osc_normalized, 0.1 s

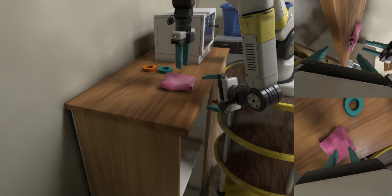R 431 239 1000, 0 0 -100, -28 -96 0, 39. L 299 317 918, 70 -63 -34, 26 -23 94, 110. Camera 163 1135 1306, 40 -80 -45, -90 -42 -5

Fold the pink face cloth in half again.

[0.050, 0.027, 0.001, 0.001, 0.009, 0.103, 0.28, 0.000, 0.000, 0.000, 0.000, 0.000, 0.000, -1.00]
